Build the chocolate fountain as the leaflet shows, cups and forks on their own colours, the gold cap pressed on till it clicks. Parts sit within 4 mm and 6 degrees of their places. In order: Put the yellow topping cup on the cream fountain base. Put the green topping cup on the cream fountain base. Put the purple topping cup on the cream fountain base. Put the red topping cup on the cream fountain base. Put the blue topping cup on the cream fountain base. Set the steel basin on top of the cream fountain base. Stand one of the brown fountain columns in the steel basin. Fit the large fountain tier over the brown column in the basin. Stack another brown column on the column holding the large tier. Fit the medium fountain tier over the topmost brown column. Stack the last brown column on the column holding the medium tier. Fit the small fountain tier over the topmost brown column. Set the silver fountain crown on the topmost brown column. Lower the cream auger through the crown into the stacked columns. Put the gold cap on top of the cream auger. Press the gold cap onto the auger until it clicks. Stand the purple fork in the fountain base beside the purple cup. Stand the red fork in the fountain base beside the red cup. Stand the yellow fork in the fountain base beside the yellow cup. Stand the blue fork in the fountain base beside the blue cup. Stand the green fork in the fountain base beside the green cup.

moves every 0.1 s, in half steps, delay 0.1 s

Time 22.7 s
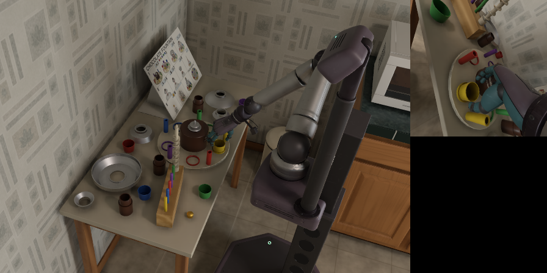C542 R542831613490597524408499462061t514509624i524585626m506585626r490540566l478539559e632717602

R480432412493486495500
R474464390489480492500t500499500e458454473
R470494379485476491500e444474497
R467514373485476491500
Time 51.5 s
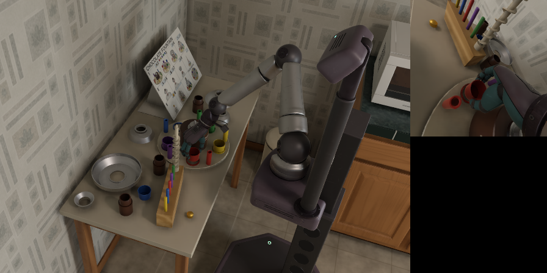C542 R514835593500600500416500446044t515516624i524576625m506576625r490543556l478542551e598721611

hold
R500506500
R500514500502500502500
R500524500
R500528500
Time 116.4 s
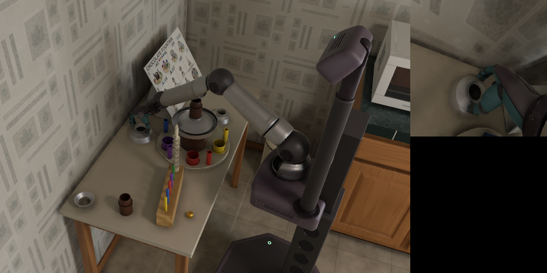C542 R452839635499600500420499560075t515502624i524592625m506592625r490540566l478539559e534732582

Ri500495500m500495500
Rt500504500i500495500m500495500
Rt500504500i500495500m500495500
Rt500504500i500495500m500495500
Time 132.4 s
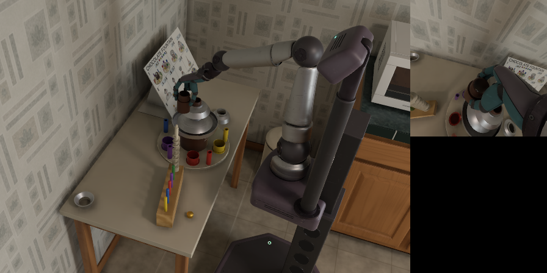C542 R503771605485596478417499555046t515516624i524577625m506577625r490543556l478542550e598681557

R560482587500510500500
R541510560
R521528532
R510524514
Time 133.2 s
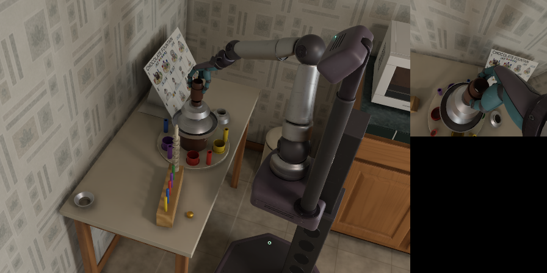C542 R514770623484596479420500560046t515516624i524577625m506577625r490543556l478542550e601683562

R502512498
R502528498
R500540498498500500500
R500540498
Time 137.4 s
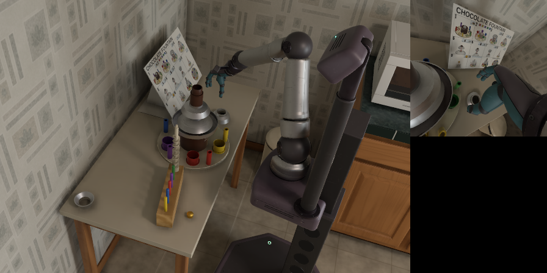C542 R536797656493600493445502584076t515502625i524592625m506592625r490541566l479539559e595690578

R549600571510526489500
R542602564510526489500
R534606548
R527608535505510495500
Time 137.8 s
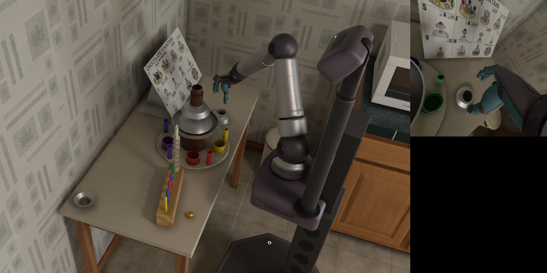C542 R544814669499600499459500591076t515502625i524593625m506592625r490541566l479539559e586698589

R517596521
R511578510
R504546503
R500522498
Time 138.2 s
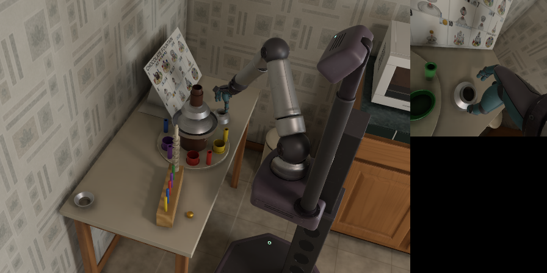C542 R546831673500600500461500592076t515502625i524593625m506592625r490541566l479539559e581708599

R500504498
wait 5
R501498496
hold
hold
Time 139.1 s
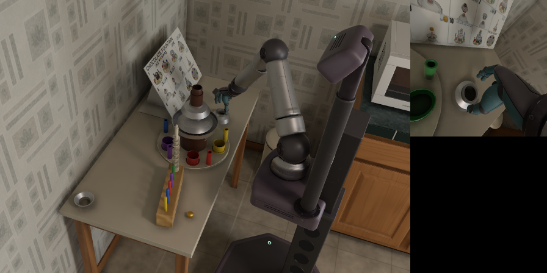C542 R546832673500600500461500592076t515502625i524593625m506592625r490541566l479539559e581710600

hold
R500510498
R500522498
R500532498
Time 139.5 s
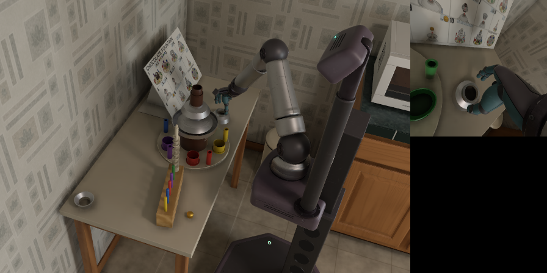C542 R546833673500600500461500592076t515502625i524593625m506592625r490541566l479539559e581710600

R500532498500500502500
R500524498
R500514498
hold
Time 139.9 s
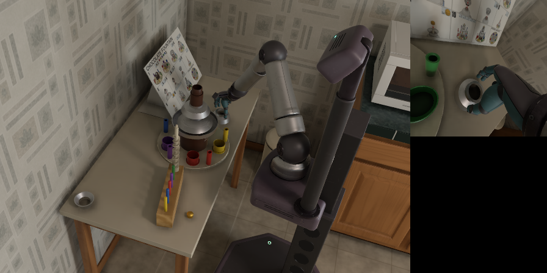C542 R546838673500600500461500592076t515502625i524592625m506592625r490541566l479539559e581713603

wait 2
Rt500504500i500495500m500495500
hold
Rt500504500i500495500m500495500
Rt500504500i500495500m500495500
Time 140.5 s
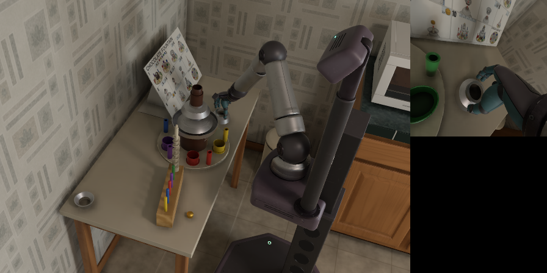C542 R546839673499600500461500592068t515505625i524588625m506588625r490541566l479539559e581714604

Rt500504500i500495500m500495500
Rt500504500i500495500m500495500
Rt500504500i500495500m500495500
Rt500504500i500495500m500495500
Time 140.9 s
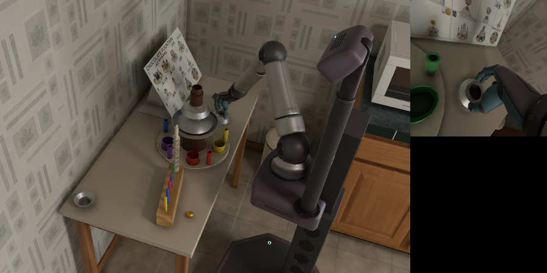C542 R546839673499600500461500592058t515509625i524583625m506583626r490541566l479539559e581714604

Rt500504500i500495500m500495500
Rt500499500i500495500m500498500
Rt500501500i500499500
Rt501512499i499496499m500495498r500500499l500501499
Rt501524496i499491498m500490497r500500497l501501498
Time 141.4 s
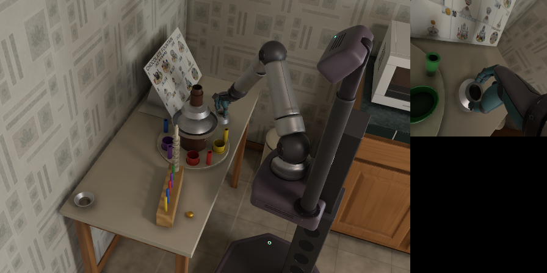C542 R546839673499600500461500592054t515509625i524578626m506579626r490541566l479539559e581714604

Rt502531494i498487498m499486496l501501497
Ri499486498r500500497
Rt502530494i498484497m500484496r500500497l500500498
Rt502529494r500500497l500500498
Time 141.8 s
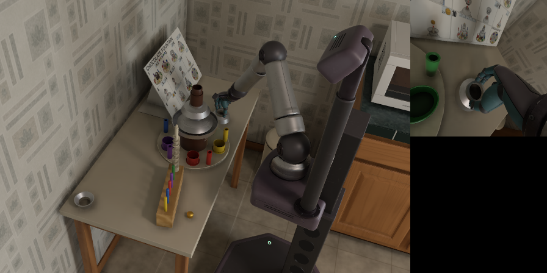C542 R546839673499600500461500592050t515513624i524578625m506578625r490541563l479540556e581714604

Rr500500497l500500498
hold
Rt502530494r500501497l500501498
R502486498
R502468498
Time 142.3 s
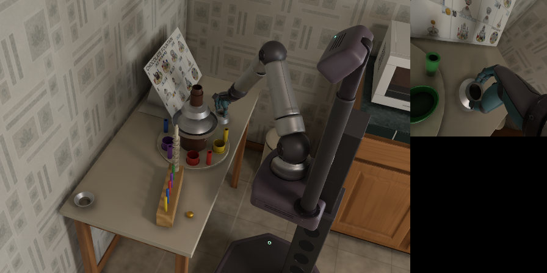C542 R546839673499600500461500592050t515513624i524577625m506577625r490541558l479540553e581714604

R502440498i499485498r499501498l500501498
R500412498
R500390498
R500374498
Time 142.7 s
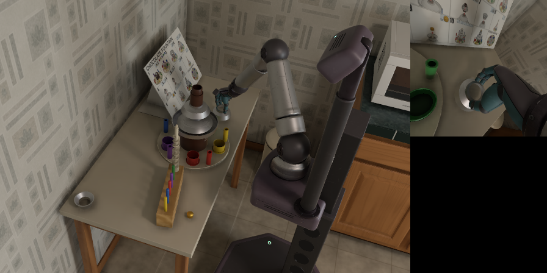C542 R546831673499600500461500592049t515512624i525577625m506577625r490542557l478541551e582709600

R500368498
R500366498
R499366496
R495366491
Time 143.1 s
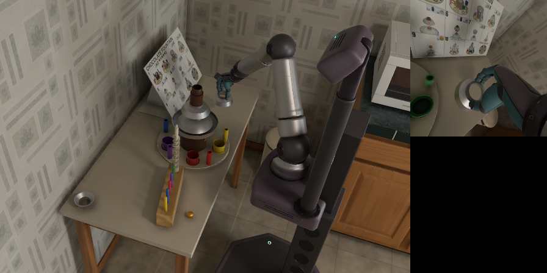C542 R546806673499600500461499592049t515512624i525577625m507577625r490542556l478542551e585695585

R489368482
R485370471
R475376457
R468382448
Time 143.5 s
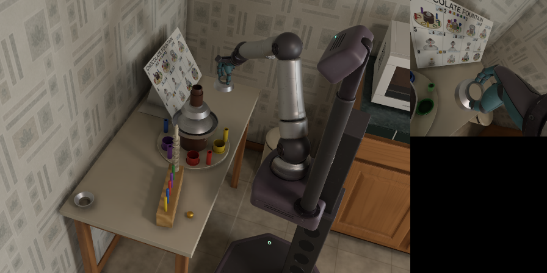C542 R544787670499600500461499592049t515512624i525577625m507577625r490542556l478542551e586689575

R458392436
R454402425
R448414414
R443426407
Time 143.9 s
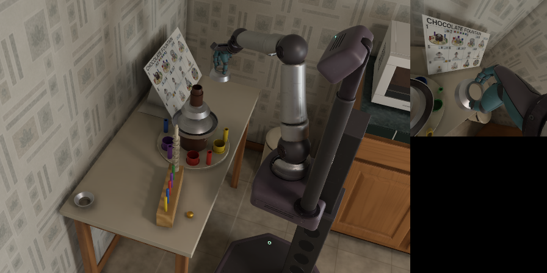C542 R537765658499600500461499592049t515512624i525577625m507577625r490542556l478542551e588683558

R437434402
R437440402
R436444400
R436448398t503531494m499486497r500501499
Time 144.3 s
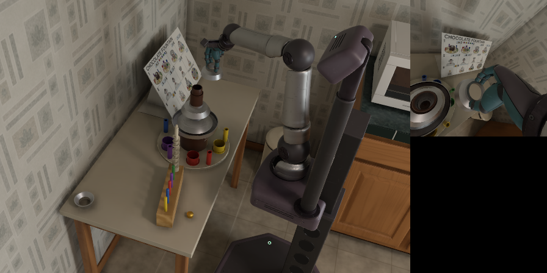C542 R527755644499600501461499592049t515512624i525577625m507577625r490542556l478542551e590681549

R439472403
R447508416
R460542438
R478558464
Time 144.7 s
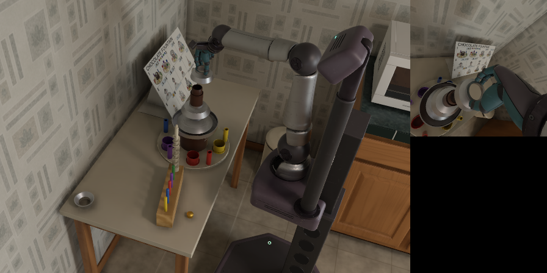C542 R517750627499600501461499592049t515513624i525577626m506578625r490543556l478542551e593680543

R492550485498498500500
R501530496
hold
hold
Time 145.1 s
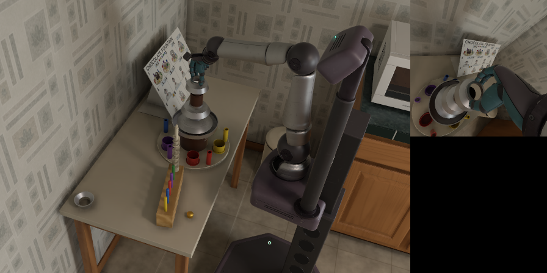C542 R513759622500600500461500592049t515513624i525577626m506578625r490543556l478542551e591680544

hold
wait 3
R504498503
Ri497484497m500485496
hold
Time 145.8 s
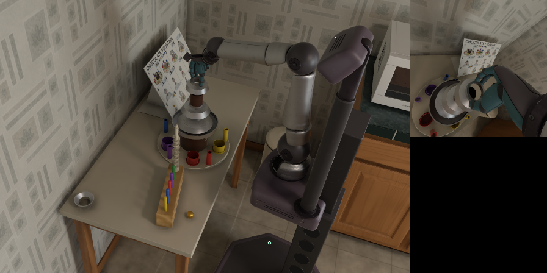C542 R513759623500600500461500592049t515513624i525577626m506578625r490543556l478542551e591680544

hold
hold
R502512498
R502524498
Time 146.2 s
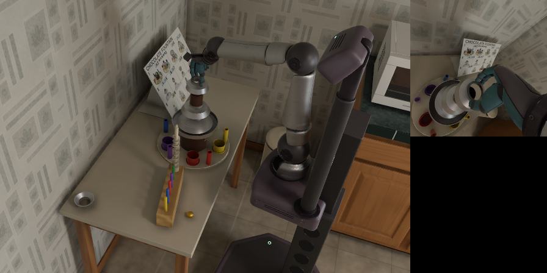C542 R513759623500600500461500592049t515513625i523577626m506577625r490543556l478542551e591680544

R502536498
R504538501
R502538500
R502536500502500502500
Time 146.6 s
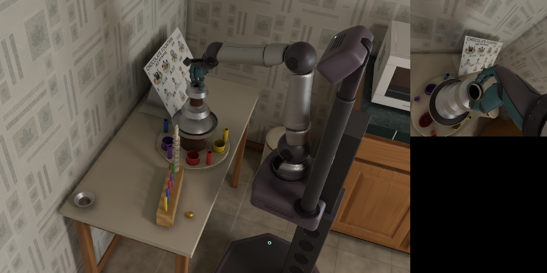C542 R514765623500600500461500592049t515513625i523577626m506577625r490543556l478542551e590680545

R502536498
R502534498
R502524498
hold
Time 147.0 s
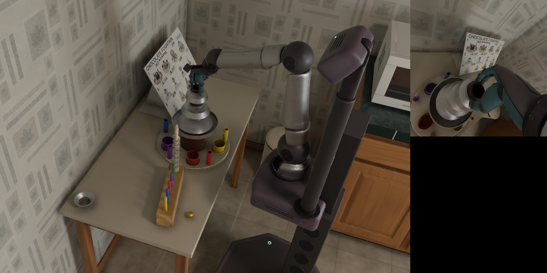C542 R513772623499600500461499592049t515513625i523577626m506577625r490543556l478542551e587681546

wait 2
Rt501516498i499492499m500493499
Rt501500500i500499500m500499500
Rt500498500i500502500m500502500
Rt500496500i500504500m500504500
Rt500492500i500511500m500511500r500499502l500499501
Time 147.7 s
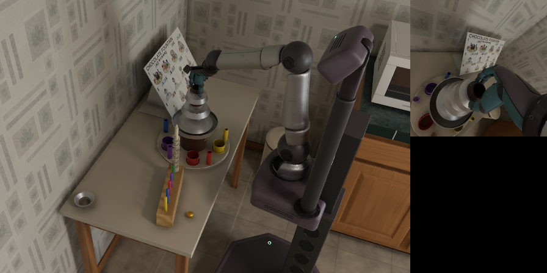C542 R513772623499600500461499592053t516510625i524578626m506578626r490543556l478542551e587681546

Rt500491500i500511500m500511500r500498506l501498505
Rt500495500i500507500m501507500r500499504l500499504
Rt499500500r500499503l501498504
Rt500502500r500499505l500499504
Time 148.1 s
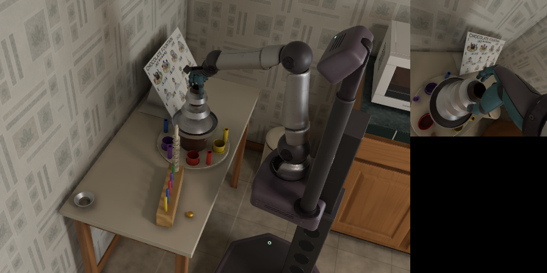C542 R513772623499600500461499592072t515502625i524589626m506589626r490541560l478540555e587681546

Rl501499504
Rr500500504l500501503
Rl501500502
Rr500500501l500500501
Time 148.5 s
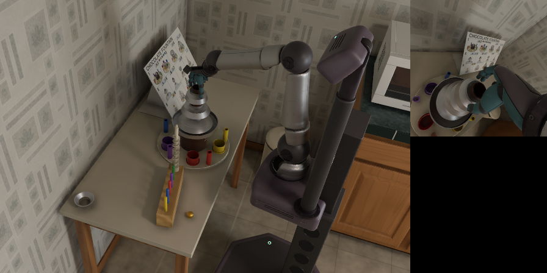C542 R513772623499600500461499592070t515504625i524589626m507589626r490540565l479539559e587681546

hold
R502488500
R502466500
R491448490t500489500i500511500m500511500
R472440471500496500500
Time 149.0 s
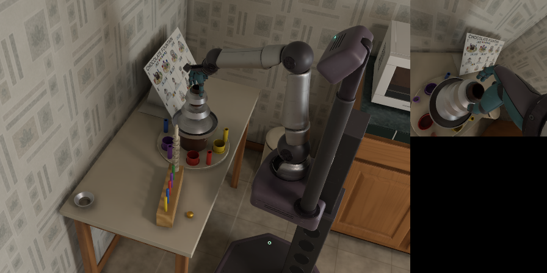C542 R513769623499600500461499592071t515504625i524590626m507590626r490540566l478539560e588680546

R448466449498492502500
R426506433498490502500
R415544425498488502500e464508518
R410562420498486502500
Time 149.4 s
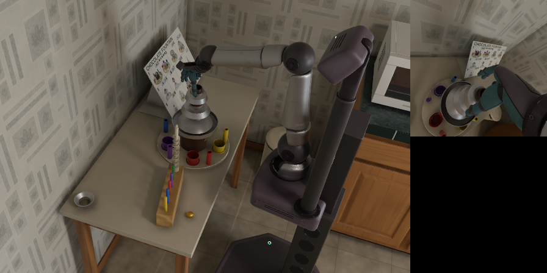C542 R504765614498600499457500590092t515493625i524600626m507600626r490540566l478539560e589680545

R410568420497486504500
R410568418497486504500
R408568418497488504500
R410568418497488504500
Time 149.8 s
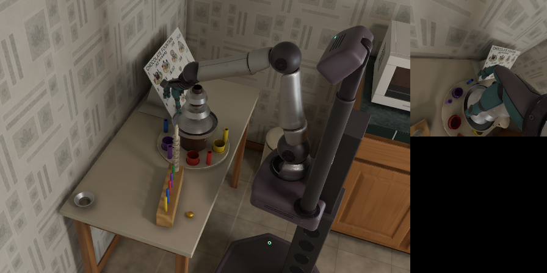C542 R488777600497600498450500586092t515493625i524600626m507600626r490540566l478539560e579683548

R410568418497486504500
R410566420497486504500
R410566420497486504500
R410568420497488504500
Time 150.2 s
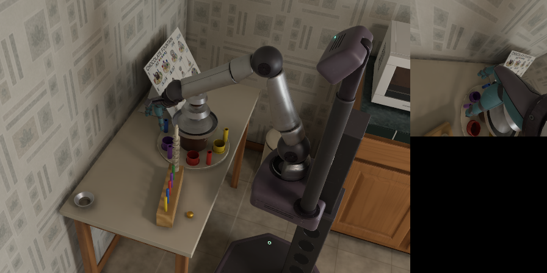C542 R472789586496600496443501582092t515493625i524600626m507600626r490540566l478539560e566687548

R412568420499488504500
R410568420499486504500
R410566420497486504500
R410566420497486504500e421564485
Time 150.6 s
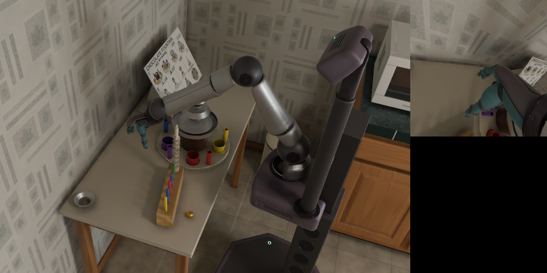C542 R456801572495600495437501577092t515493625i524600626m507600626r490540566l478539560e551695545

R412566420497488504500e424568483
R412568418497488504500
R412568420497488504500
R410568420497486504500
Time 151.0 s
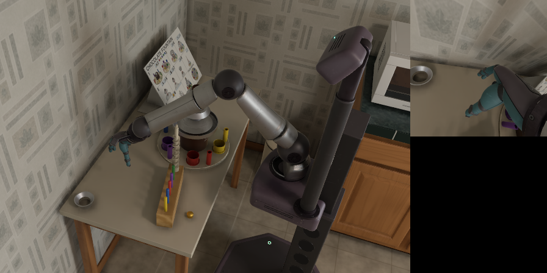C542 R440813558494600493431501572092t515493625i524600626m507600626r490540566l478539560e537707542

R410566420497486506500
R410566420497486506500
R412564420497486504500
R415562425497488504500
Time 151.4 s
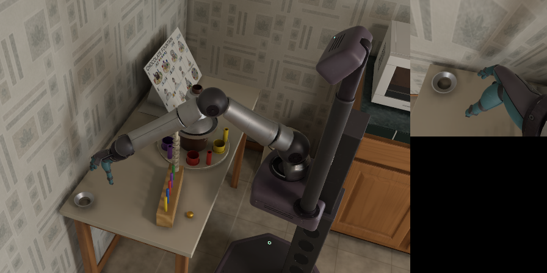C542 R424825543493599491425501566092t515493625i524600626m507600626r490540566l478539560e526722538

R426556433497490504500
R440546447499492504500
R459530465499494504500
R481514483
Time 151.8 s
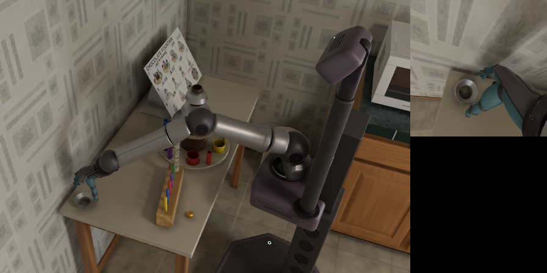C542 R411834532493599490421501562092t515493625i524600626m507600626r490540566l478539560e517740534

hold
hold
R502496500
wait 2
R503508496
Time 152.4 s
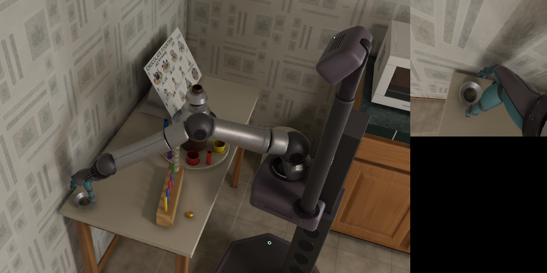C542 R409835530492599489421500561092t515493625i524600626m507600626r490540566l478539560e516745533

R503518494500498500500
R503530494
R502536498
R504538501
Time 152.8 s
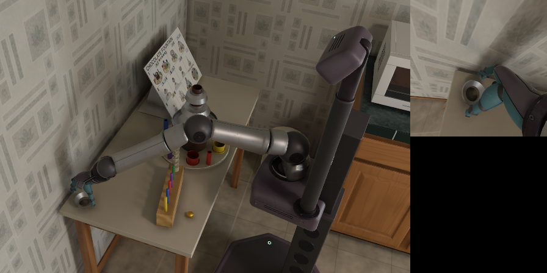C542 R409840530492599489420500560092t515493625i524600626m507600626r490540566l478539560e516748532

R504534503
R504524501
R502512500
hold
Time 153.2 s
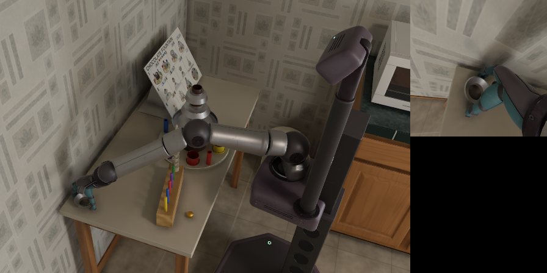C542 R409845530492599489420500560092t515493625i524600626m507600626r490540566l478539560e515751532

hold
hold
Rt500504500i500496500m500496500
hold
Ri500496500m500496500
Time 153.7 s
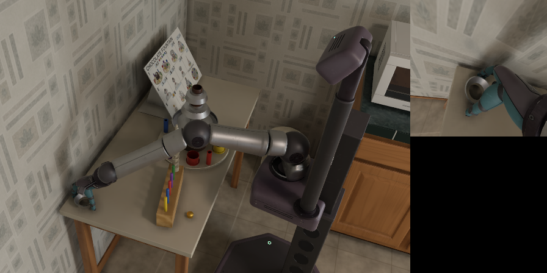C542 R409845530492599489420500560088t515495625i524598626m507598626r490540566l478539560e515752532

Rt500503500i500497500m500496500
Rt500504500i500496500m500496500
Rm500496500
Rt500503500i500497500m500496500
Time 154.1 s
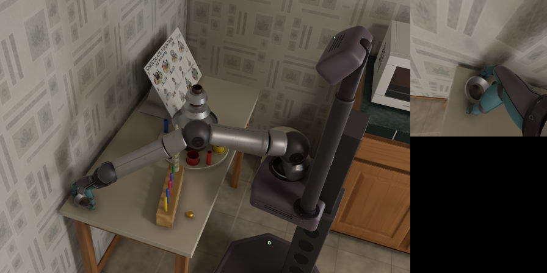C542 R409845530492599489420500560077t515500625i523593626m507593626r490540566l478539560e515752532

Rt500503500i500497500m500495500
Rt500503500i500497500m500495500
Rt500503500i500497500m500495500
Rt500503500i500497500m500495500
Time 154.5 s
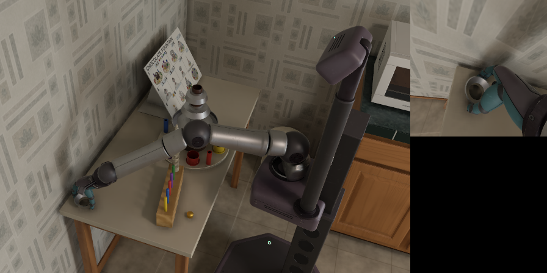C542 R409845530492599489420500560070t515503625i523590626m506588626r490540566l478539560e515752532

Rt500503500i500497500m500495500
Rt500503500i500496500m500495500
Rt500503500m500495500
Rt500503500i500496500m500494500
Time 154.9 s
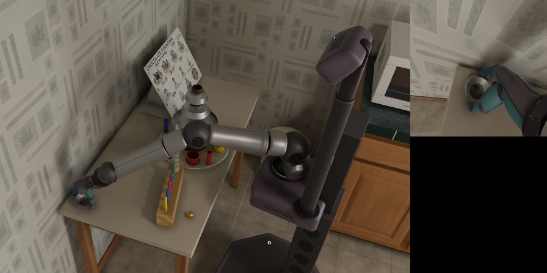C542 R409845530492599489420500560062t515506625i523586626m506581626r490540566l478539560e515752532

Rt500498500i500501500m500494500
Rt500499500i500501500m500499500
Rt500506500i500499500m500498499l501500499
Rt500514500i500495500m500496499r500500497l501500497
Rt500517499i500493500m500494498
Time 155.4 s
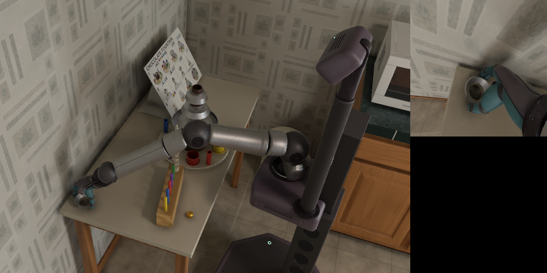C542 R409845530492599489420500560061t515506625i523586626m506578626r490540566l479539560e515752532

Rt500513499m500493498r500500497
Rt501513499i499492500m500490498r500500497l501501497
Ri499491499
Rr500500497
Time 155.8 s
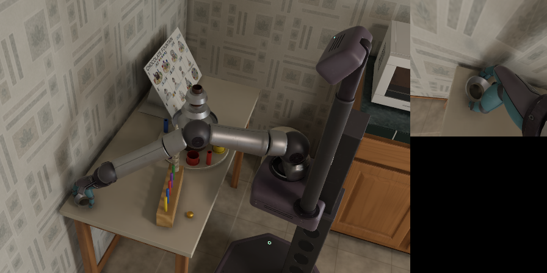C542 R409845530492599489420500560055t515511624i524584626m507578625r490540562l479539556e515752532

Ri500493500m499491498r500500497l500500498
hold
R504486501r500501497l500500498
R504466501e504480511
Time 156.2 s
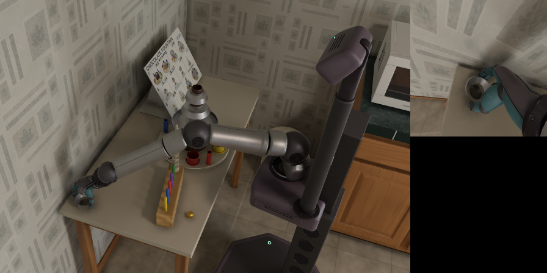C542 R409845530492599489420500560055t515510624i524583625m506578626r490540559l479540553e515752532

R511438508
R523414520r500501499l500501499
R542404538
R564408555
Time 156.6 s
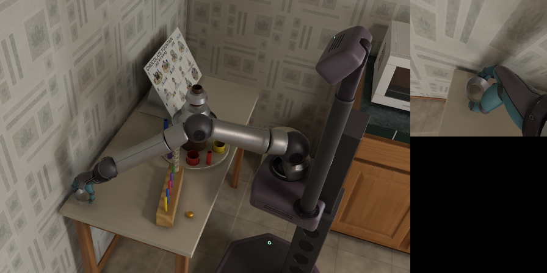C542 R411835531492599489420500560055t515510624i524583625m506578626r490541557l479540552e518739535

R582420569r499501499l500501499
R591428576
R592430578
R592432580
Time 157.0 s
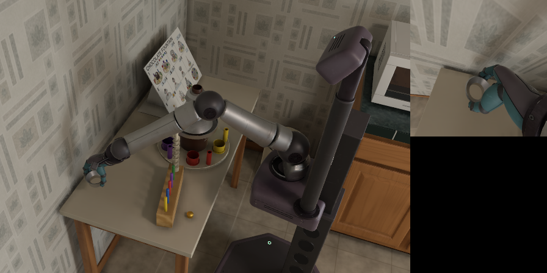C542 R422823541491599489420500560055t515510624i524583625m506578626r490542556l478541551e525723539

R594432581
R594434581e576420543
R594432579502500500500e580426544
R592432578
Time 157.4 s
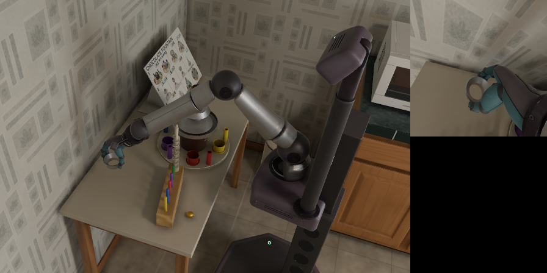C542 R438811555491599489420500560055t515510624i524583625m506578626r490542556l478542551e537707545

R592432578
R592434578
R592434578
R592434578
